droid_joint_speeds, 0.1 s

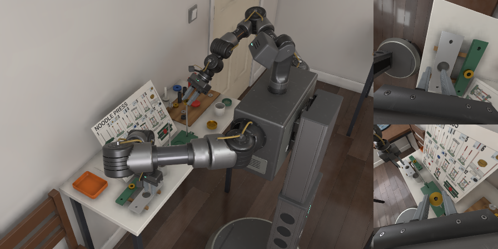R joints 104 44 -112 128 -31 -11 -78, 488 -100 243, 30 64 -71, 91 -41 1, 31. L joints 96 45 -123 121 -63 -10 75, 417 310 71, 0 0 -100, 100 4 0, 24. Torso joints 743. Base. Camera -260 1092 1322, 40 -64 -66, -85 -53 -1

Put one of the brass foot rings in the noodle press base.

[-0.34, -0.02, -0.11, -0.12, 0.22, -0.18, -0.34, 0.84, 0.00, 0.00, 0.00, 0.01, 0.00, 0.00, 0.00, 0.78, -0.001, 0.000, 0.000, 0.00]
